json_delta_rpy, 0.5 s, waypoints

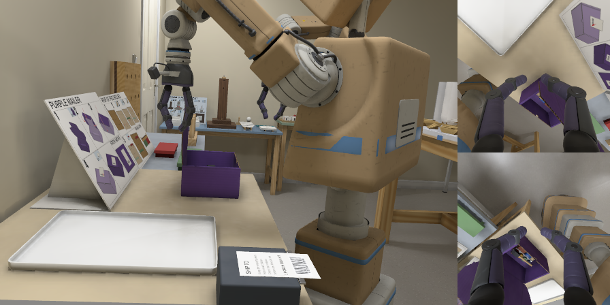R 385 -247 218, 0 1 -100, -100 0 0, 23, tips 0 -20 146, 0 19 146. L 364 254 219, 0 0 -100, 100 0 0, 23, tips 0 20 146, 0 -20 146. Base. Camera -311 955 346, 58 -80 -19, -80 -59 6

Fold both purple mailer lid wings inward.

{"right": {"position": {"x": -0.4, "y": 0.5, "z": 0.3}, "thumb": {"thumb_x": 0.0, "thumb_y": 0.0, "thumb_z": 0.1}, "index": {"index_x": 0.0, "index_y": 0.4, "index_z": 0.1}}, "left": {"position": {"x": 0.0, "y": -0.1, "z": 0.1}, "rotation": {"roll": 0.0, "pitch": -0.4, "yaw": 0.2}, "index": {"index_x": 0.0, "index_y": -0.3, "index_z": 0.1}}, "base": {"forward": 4.6, "left": -52.5, "turn_left": 7.4}}
